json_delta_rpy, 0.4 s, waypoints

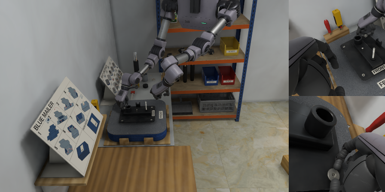R 556 -342 95, 0 0 -100, 100 0 0, 8, tips 16 29 109, 22 60 111, 5 45 64, -12 42 58, -28 39 52. L 627 22 340, -32 -5 -95, -44 89 10, 20, tips 16 -22 108, 23 -71 110, 5 -43 74, -11 -40 66, -27 -38 60. Base. Camera 1726 695 1143, -69 -50 -52, -55 83 -7

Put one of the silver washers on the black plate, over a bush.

{"right": {"position": {"x": -0.4, "y": -0.9, "z": -1.9}, "thumb": {"thumb_x": 0.0, "thumb_y": -1.2, "thumb_z": 0.1}, "index": {"index_x": 0.0, "index_y": -0.2, "index_z": -0.3}, "middle": {"middle_x": 0.0, "middle_y": 0.1, "middle_z": 0.0}, "ring": {"ring_x": 0.2, "ring_y": -0.7, "ring_z": 0.8}, "little": {"little_x": 0.4, "little_y": -0.7, "little_z": 0.6}}, "left": {"position": {"x": -0.1, "y": -0.2, "z": -0.1}, "grip": 0.21, "thumb": {"thumb_x": 0.1, "thumb_y": -0.1, "thumb_z": 0.0}, "index": {"index_x": 0.1, "index_y": 0.7, "index_z": -0.4}, "middle": {"middle_x": 0.0, "middle_y": 0.0, "middle_z": 0.3}, "ring": {"ring_x": 0.1, "ring_y": 0.1, "ring_z": -0.6}, "little": {"little_x": -0.1, "little_y": 0.7, "little_z": -0.6}}, "base": {"forward": -0.1, "left": 0.0, "turn_left": 0.0}}
